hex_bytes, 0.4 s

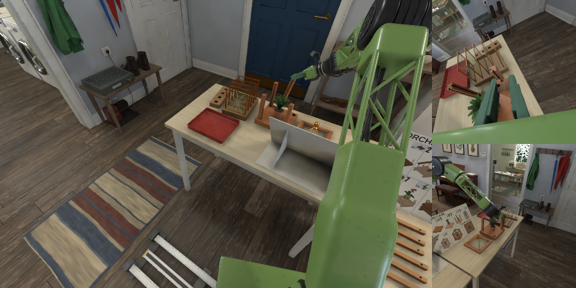R 417 538 1013, -64 57 51, 67 9 74, 19. Base. Camera 1556, 0 73 69, 100 0 0

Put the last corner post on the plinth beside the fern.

5247F95689467DB798FFB800800800
